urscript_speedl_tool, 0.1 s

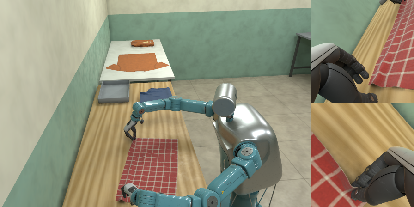R -169 998 1414, 26 97 2, -96 26 -8, 0, tips 14 39 125, 22 50 126, 4 49 126. L -140 953 858, -21 94 26, 59 34 -74, 30, tips 15 -24 125, 21 -69 125, 4 -70 125. Base. Camera 1018, -1 46 89, 100 2 0

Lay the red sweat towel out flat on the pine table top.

speedl(in_tool([0.000, 0.007, -0.012, 0.00, 0.00, 0.00]), a=5) # right
rq_move(255) # right
set_thumb([0.000, -0.067, 0.028]) # right
set_index([0.012, 0.074, 0.022]) # right
set_middle([-0.004, 0.058, 0.014]) # right
speedl(in_tool([0.000, 0.000, 0.000, 0.00, 0.00, 0.00]), a=5) # left
rq_move(175) # left
set_thumb([0.000, 0.000, 0.000]) # left
set_index([0.000, 0.000, 0.000]) # left
set_middle([0.000, 0.000, 0.000]) # left
set_base([0.000, 0.000, 0.00])
